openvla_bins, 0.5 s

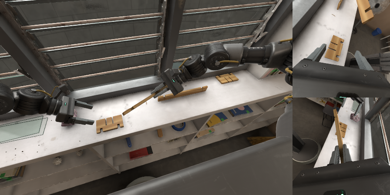R 40 -16 571, -77 54 34, -55 -83 7, 12. L -254 75 554, 73 29 61, 37 58 -72, 92. Base. Camera 614, 0 -63 -78

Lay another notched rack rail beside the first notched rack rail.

224 132 171 80 173 147 0 125 169 182 159 133 148 220 128 128 128
